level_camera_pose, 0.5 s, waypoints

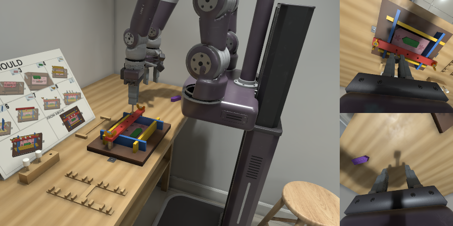R -55 375 1122, 1 100 0, -76 0 -65, 47. L -100 364 849, -1 100 0, -13 0 -99, 14. Base. Camera 494, 4 43 90, 100 -9 0
R486594531501600500424500435047 L475591462499600500487500401014 B500500500

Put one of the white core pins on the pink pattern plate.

L475594462499600500486500401000
